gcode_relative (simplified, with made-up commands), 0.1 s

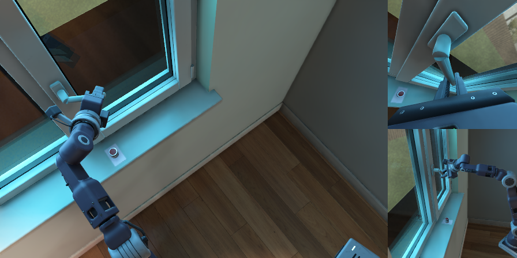R 615 179 373, 83 4 -56, 54 -34 77, 17. Camera 151 -76 1198, 39 -1 -92, -2 -100 0

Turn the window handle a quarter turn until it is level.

G91 G1 X1.8 Y-1.8 Z6.3 A-3.2 B-2.4 C-0.1 S0.3
